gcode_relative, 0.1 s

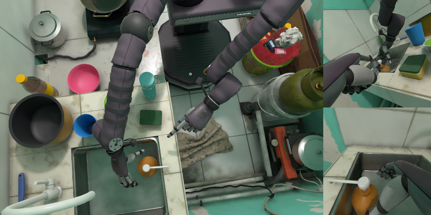R 787 -445 141, 17 48 -86, 95 -32 0, 114, tips 15 -24 137, 21 109 141, 4 109 141, -13 110 136, -28 111 118. L 645 -247 192, 21 -44 -87, -63 62 -47, 0, tips 34 -88 106, 30 -118 140, 6 -32 67, -9 -29 61, -21 -30 56. Camera 738 -339 1067, -20 2 -98, 14 99 -1

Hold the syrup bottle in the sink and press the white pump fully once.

T1 G91 G1 X1.9 Y6.0 Z-10.7 A-0.3 B0.1 C0.0 S114.2
T2 G91 G1 X0.0 Y-0.8 Z0.3
